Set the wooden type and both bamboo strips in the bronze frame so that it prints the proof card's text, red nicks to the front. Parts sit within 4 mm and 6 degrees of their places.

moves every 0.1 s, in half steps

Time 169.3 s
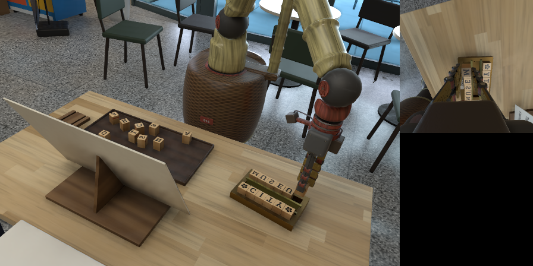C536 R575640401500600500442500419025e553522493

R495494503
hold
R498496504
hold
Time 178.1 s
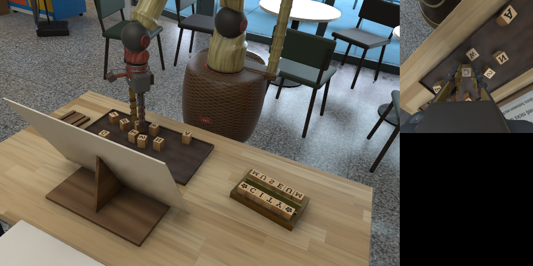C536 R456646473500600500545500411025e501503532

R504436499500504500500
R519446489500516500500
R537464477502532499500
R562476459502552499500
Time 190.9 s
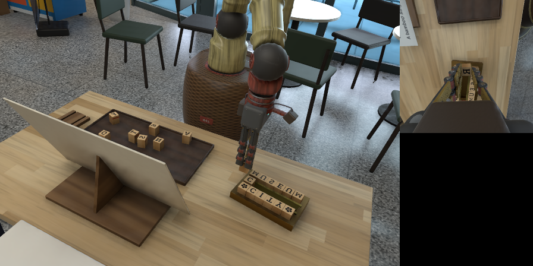C536 R538635416499600501547500588025e537510505

R552516466498518497500
R531514481496512498500
R516510491497508499500
hold
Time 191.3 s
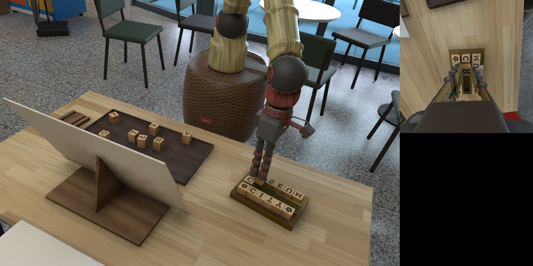C536 R548639410500600500558500581025e540514500

hold
hold
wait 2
R497496502
hold
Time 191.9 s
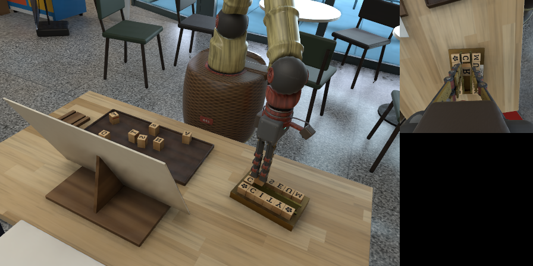C536 R548639409500600500558500581025e540515500

hold
hold
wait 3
R499502503499500498500
R499508503
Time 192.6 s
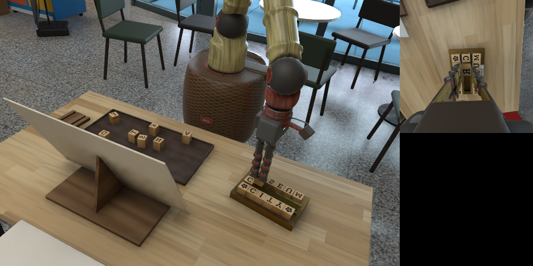C536 R548640409500600500558500581025e540515500

R498514504
R498518504
R498518504
R499516503
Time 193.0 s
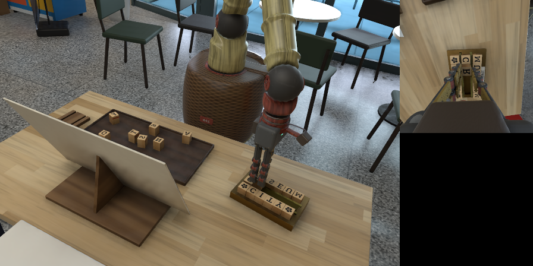C536 R548644410500600500558500581025e540516498

R499512503
R498512504
R498508504
R498506504
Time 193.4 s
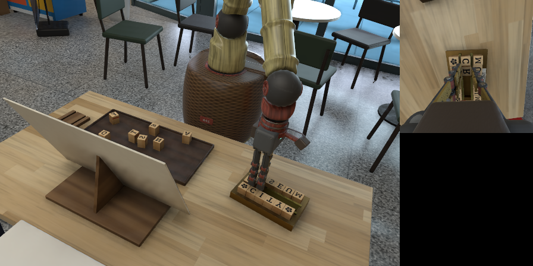C536 R548648410500600500558500581025e540518497

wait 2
R499496503
hold
R499498503500500500510
R499496503500500500509
hold
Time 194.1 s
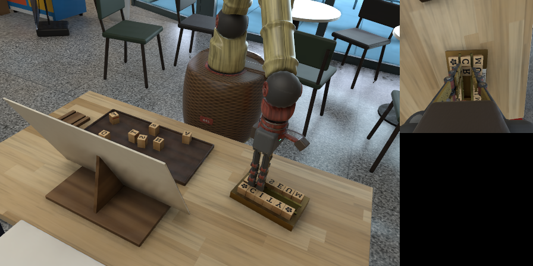C536 R548648410500600500558500581025e540518497

hold
hold
hold
hold
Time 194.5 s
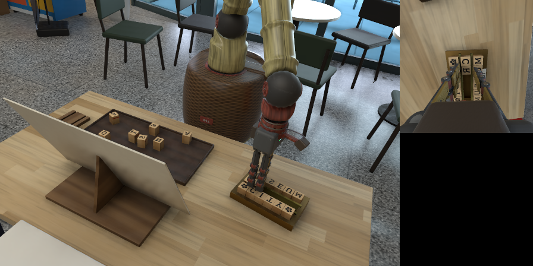C536 R548648410500600500558500581034e540518497

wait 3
R498486504500500500503
R495474506
R482464520499498498500
R466460538499494498500
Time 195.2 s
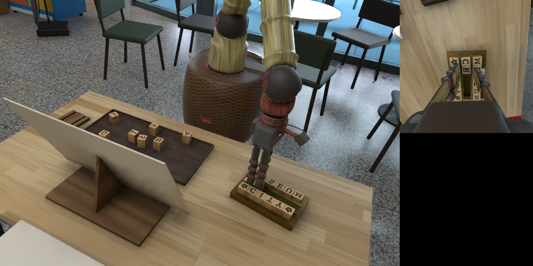C536 R546644411501600500558500582035e539515500

R445462560500488500500
R429468576501486502500
R418476589501484502500
R414480594500482500500
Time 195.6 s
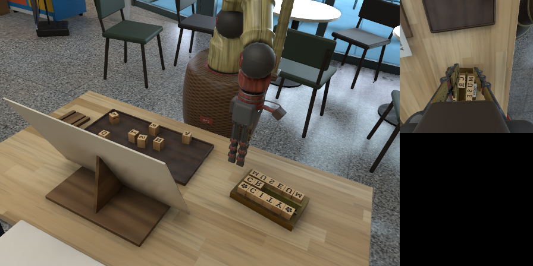C536 R532638426500600499549501587037e533505513

R412488595503482501500
R411494596503484501500
R411502593501484502500
R415506591501484502500
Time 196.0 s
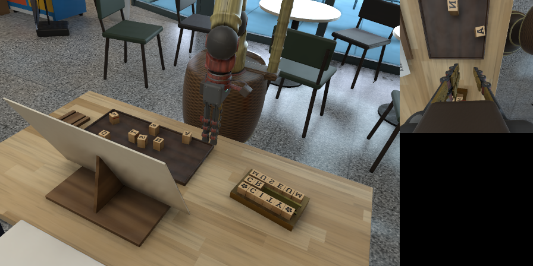C536 R513637446501600499538501593037e526499527

R423510582501484502500
R434516573504486502500
R448520558504490502500
R461520542501492502500
